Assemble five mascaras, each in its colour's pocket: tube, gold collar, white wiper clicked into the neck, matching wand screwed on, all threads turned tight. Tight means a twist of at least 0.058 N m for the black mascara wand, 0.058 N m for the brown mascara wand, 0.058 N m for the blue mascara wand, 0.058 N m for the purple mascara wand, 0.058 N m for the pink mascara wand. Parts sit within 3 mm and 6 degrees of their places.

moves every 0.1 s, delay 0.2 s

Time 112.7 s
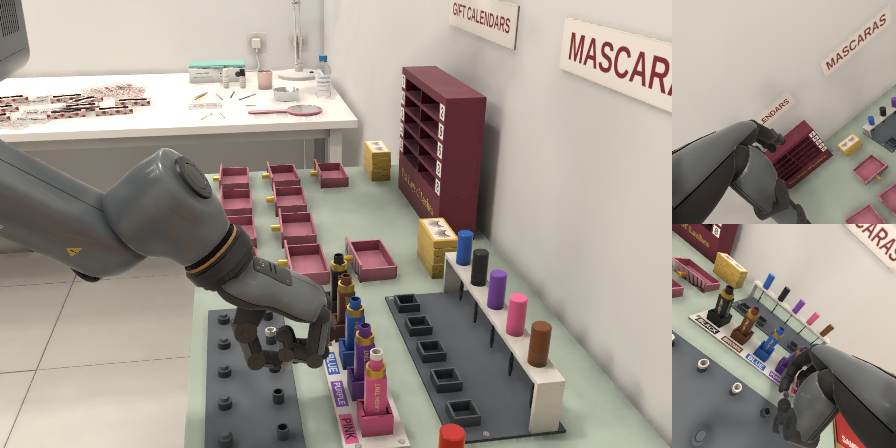C524 R493602395500600500599500515001t517532608i525555609m506544570r487541562e408506342 L496517510501600500401501488096t517513622i529394623m506393625r482393621e427507578

R537481508
R532496507499499500500
R523507504
R512507502500500500500
hold
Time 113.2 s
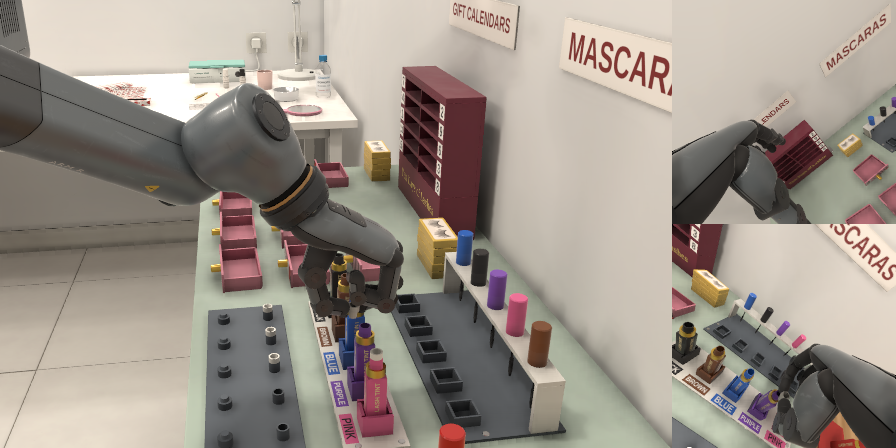C524 R509595399499600499599501516001t517532608i525555610m506544569r487541561e417510345 L496517510501600500401501488096t517513622i529394623m506393625r482393621e427507578

hold
hold
hold
R501502499
R501504499
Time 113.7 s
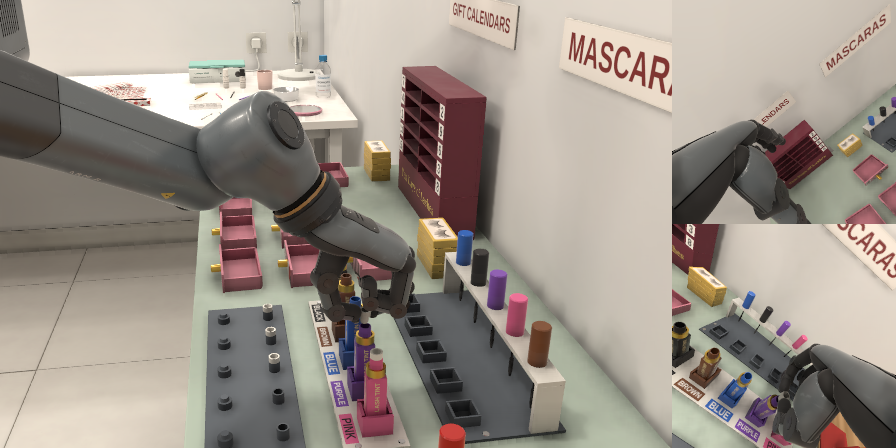C524 R510595399499600500599501516001t517532608i525555610m506544569r487541561e418511346 L496517510501600500401501488096t517513622i529394623m506393625r482393621e427507578

R500505500
R499505500
R499504500
R500502500
hold
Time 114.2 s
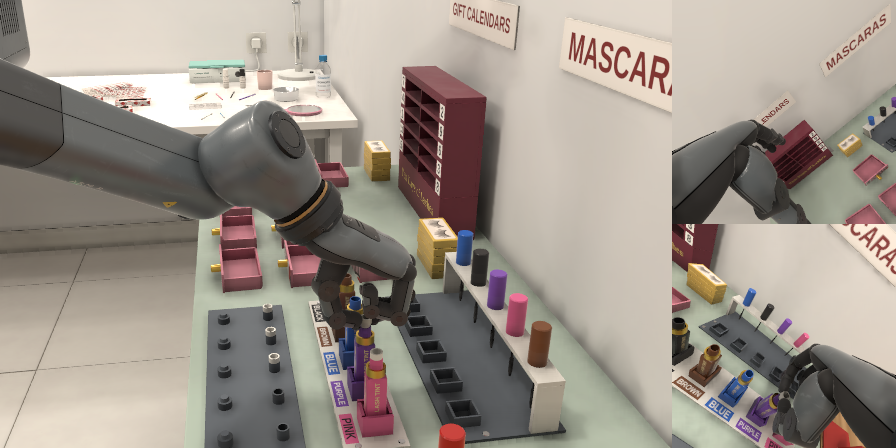C524 R510597399499600500599501515001t517532608i525555610m506544569r487541561e418513346 L496517510501600500401501488096t517513622i529394623m506393625r482393621e427507578

hold
hold
hold
hold
hold
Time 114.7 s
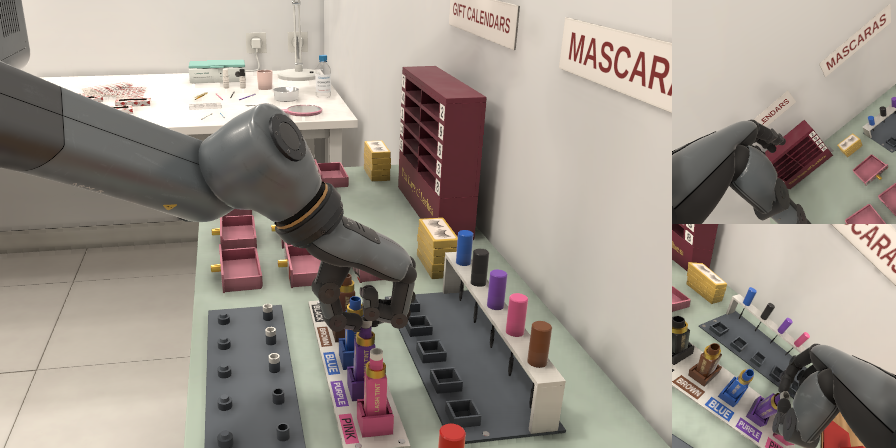C524 R510598399499600500599501515001t517532608i525555610m506544569r487541561e418513346 L496517510501600500401501488096t517513622i529394623m506393625r482393621e427507578

hold
Rt501502500i500498499
Rt500501500i500499500
Rt500499500i500501500
Rt500498500i500502500
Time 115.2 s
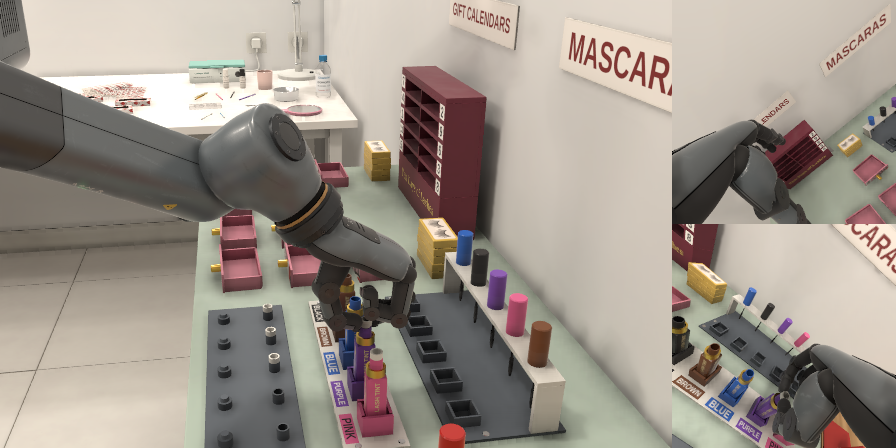C524 R510598399499600500599501515001t517532608i525555610m506544569r487541561e418513346 L496517510501600500401501488096t517513622i529394623m506393625r482393621e427507578

R500499500t500497500i500502500
Rt500497500i500503500
Rt500493501i501509500m500500502r500500502
Rt500493500i501511499m500500503r500499503
Rt500497499i501508499m500500504r500499504
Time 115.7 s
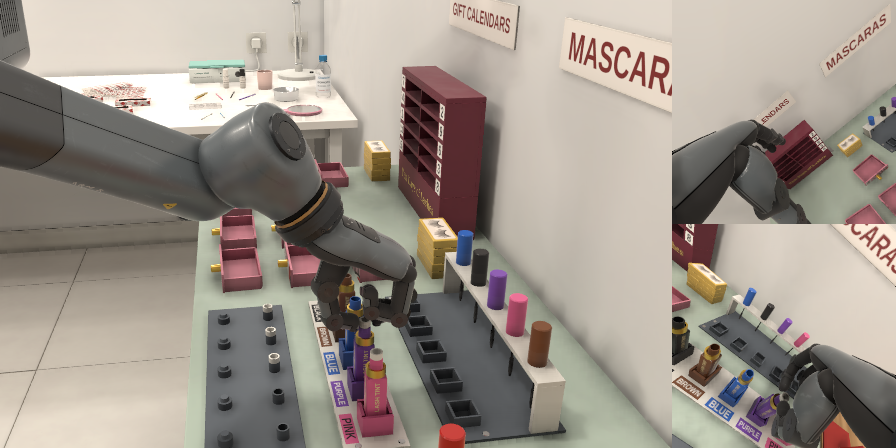C524 R510597399499600500599501515008t517527608i525560610m506544570r487541562e418513346 L496517510501600500401501488096t517513622i529394623m506393625r482393621e427507578

Rm500500503r500499503
Rm500500502r500500502
Rt500501500
R498500501500500499500m500500501r500500501
R493502503500500497500
R488503505501500496500
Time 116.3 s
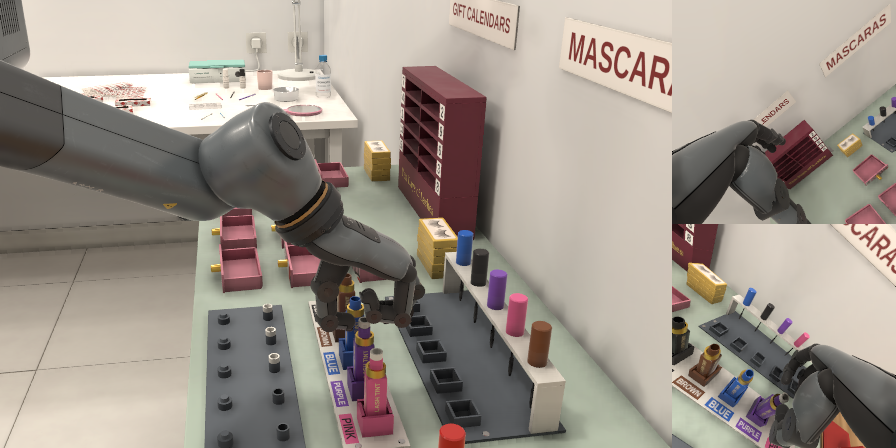C524 R510597399500600500599501515015t517525607i526568609m506544574r487540566e418513346 L496517510501600500401501488096t517513622i529394623m506393625r482393621e427507578

R486503506501500495500
R488503505501500495500
R494504503
R498505501
R500507500500500501500e503500501
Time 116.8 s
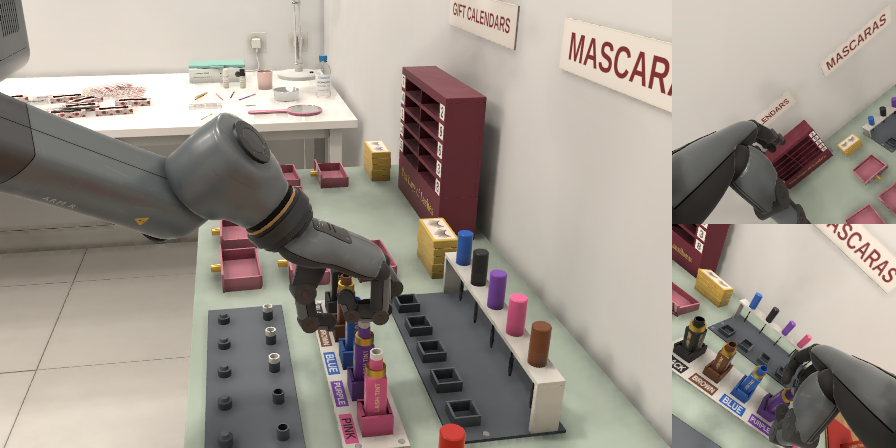C524 R505599401507600501599493515014t517525608i526568609m506543575r487540567e413514344 L496517510501600500401501488096t517513622i529394623m506393625r482393621e427507578

R499509499
R497512498500500502500
R496516498500500503500
R496520497500500504500m500500502
R495522496500501505500m500500503
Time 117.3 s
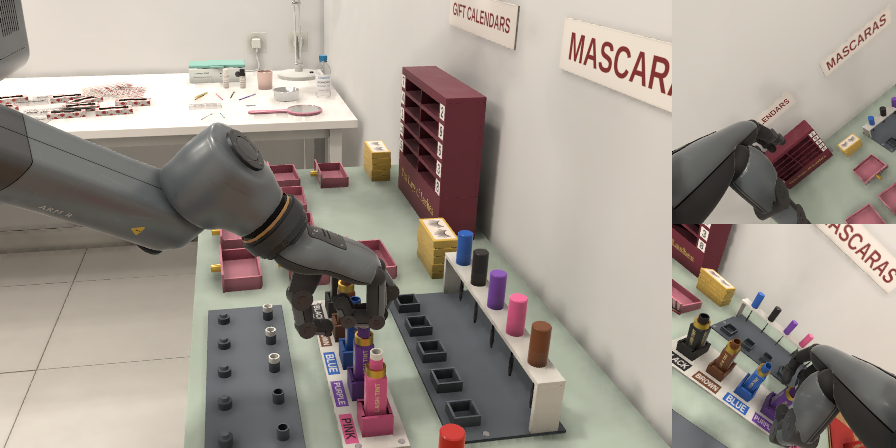C524 R505600402508600501598492516015t517525608i526568609m506544573r487540567e414515345 L495517510501600500401501488096t517513622i529394623m506393625r482393621e427507578

R494525496500501506500
R494526497m500500504
hold
R494526496
Rm500500505
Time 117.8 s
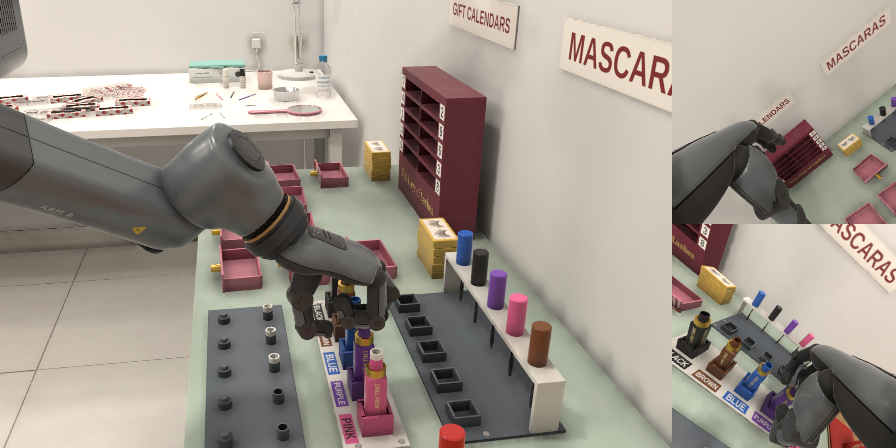C524 R505601401508600499598492516015t517525608i526568609m506544572r487540567e415516345 L495517511501600500401501488096t517513622i529394623m506393625r482393621e427507578

hold
R494524497t500501500i500499500m500500504
R495519497501501505500t501502499i500497499m500500501r500500498
R497513498501501503500m500499499r500500497
R499507499502500502500t500502499m500500498r500500497
R500500500502500502500t500500501i500501501m500500502r500500502
R499494500501500501500i500501501
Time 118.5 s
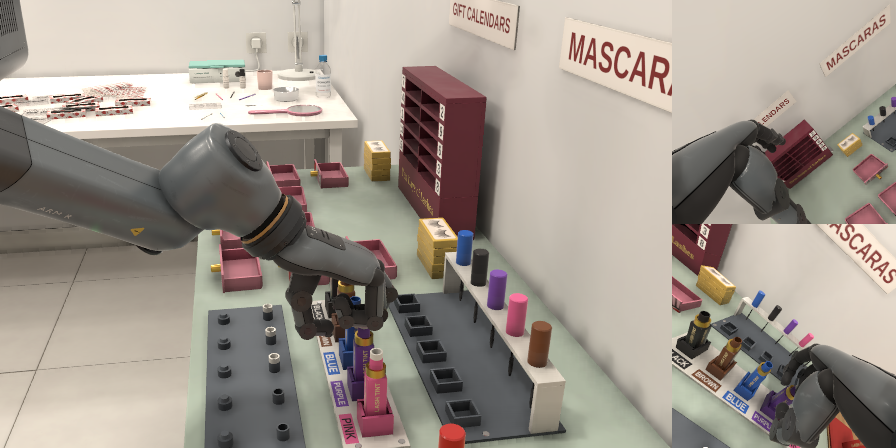C524 R505600401508600500598492515012t518527607i526565608m506545572r487540564e414515344 L496517510501600500401501488096t517513622i529394623m506393625r482393621e427507578

R496490502500500501500m500500503
R486490505500500502500m500499502
R476496509500500502500m500499501
R467506512500500503500
R465516513499500503500
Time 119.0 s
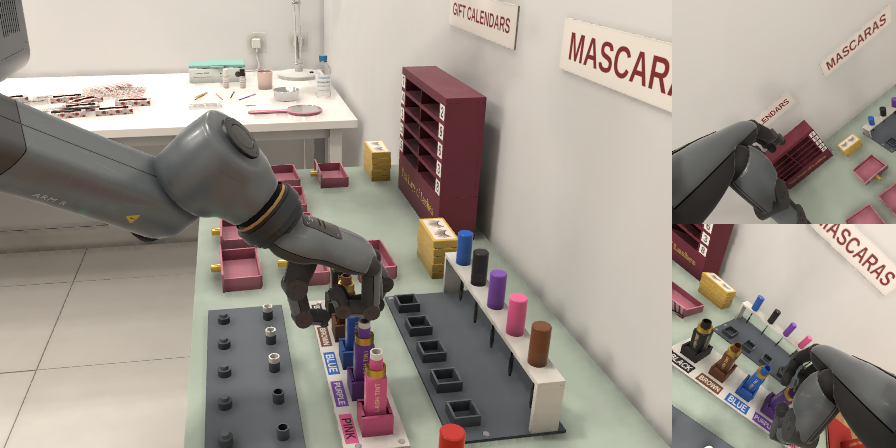C524 R501597403506600501599494515012t518527608i526566609m506544575r487540567e412511343 L496517510501600500401501488096t517513622i529394623m506393625r482393621e427507578

R471525510499500503500
R480530507500500503500
R490527505500500503500
R496520502
R499510501500500501500
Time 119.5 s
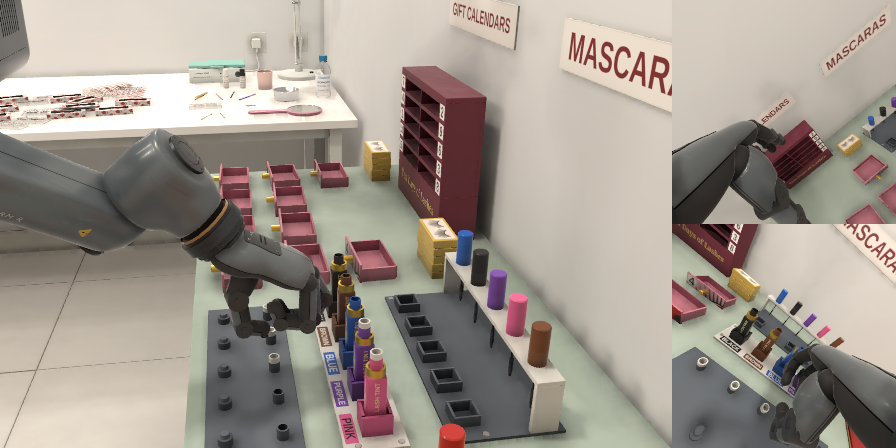C524 R486608408501600500599499515012t518526608i526566609m506544575r487540567e409518343 L496517510501600500401501488096t517513622i529394623m506393625r482393621e427507578

hold
hold
R499500500
R500502500
R500506500
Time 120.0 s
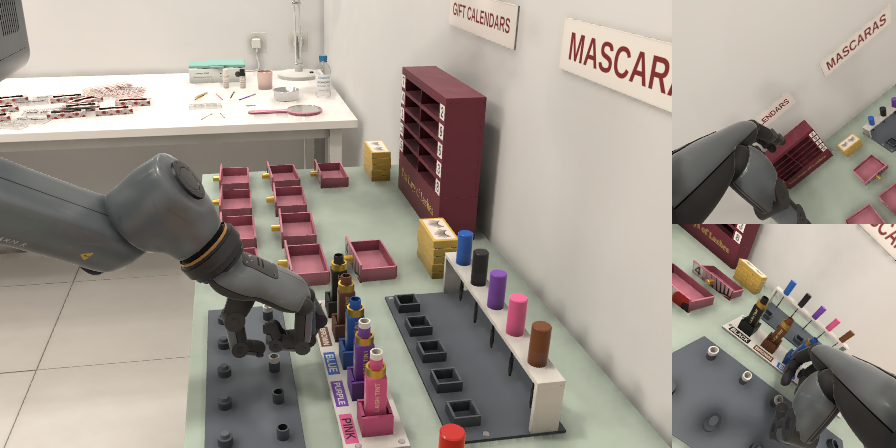C524 R486612409500600500599500515012t518526608i526566609m506544575r487540567e409520344 L496517510501600500401501488096t517513622i529394623m506393625r482393621e427507578

R500508500
R500508499e502503501
R500506500
R500503500
hold
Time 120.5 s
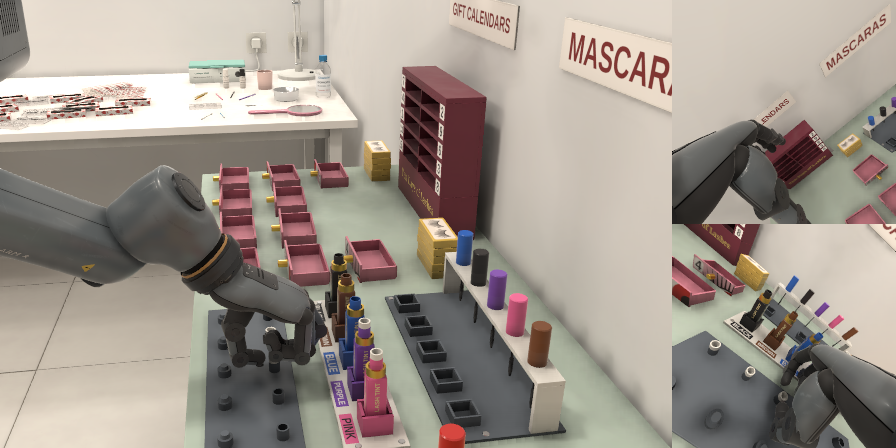C524 R486615409500600500599500515012t518526608i526566609m506544575r487540567e410522344 L496517510501600500401501488096t517513622i529394623m506393625r482393621e427507578

hold
Rt500502500i500498500
Rt500505500i500495500
hold
Ri500495500
Ri500495500
Rt500501500i500495500
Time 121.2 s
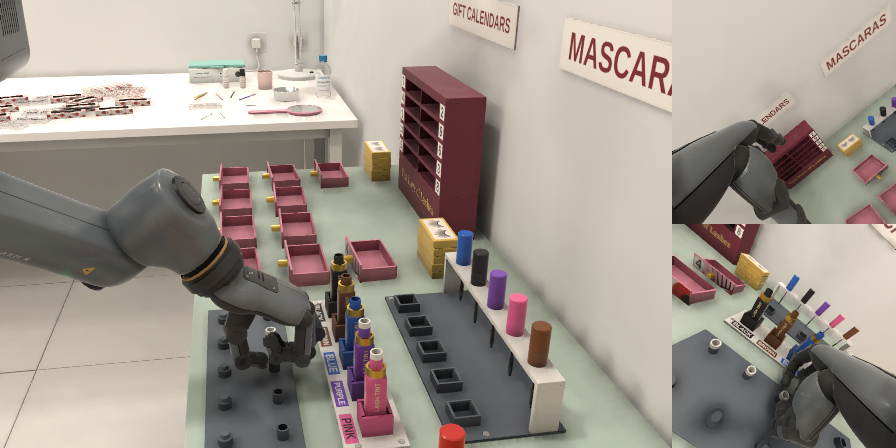C524 R486615409500600500599500515006t518531608i525562609m506544575r487540567e410522344 L496517510501600500401501488096t517513622i529394623m506393625r482393621e427507578

Rt500502500i500495500
Rt500503500i500495500
Rt500500499i500499499
Rt500502498i500498498m500500498r500500498
Rm500500497r500500497
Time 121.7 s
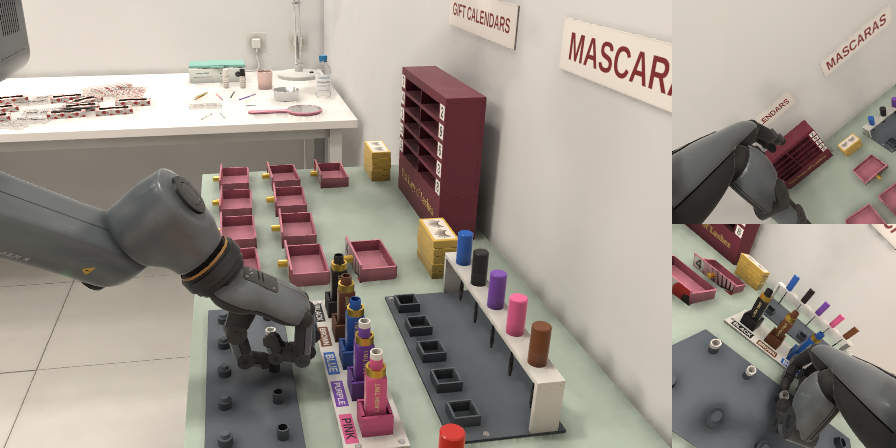C524 R486615409500600500599500515001t517532608i525555610m506544575r487540567e410522344 L496517510501600500401501488096t517513622i529394623m506393625r482393621e427507578

R500498500t501504499i500497499m500500497
R500496500m500500497r500500497
R500493500m500500497
R500490501r500501498
R504482501
